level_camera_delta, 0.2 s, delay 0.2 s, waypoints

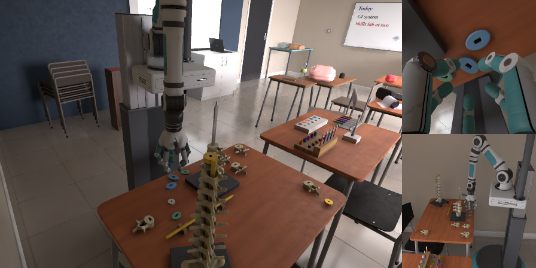R -78 506 753, 0 100 0, -76 0 65, 51, tips 0 -34 146, 32 -10 147, 20 27 147, -20 28 147, -32 -10 147. Base. Camera 574, 2 44 90, 100 -5 0

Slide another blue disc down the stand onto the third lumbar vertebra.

R500514500500499500501i500500500m500500500r500500499l500500500 B500500500
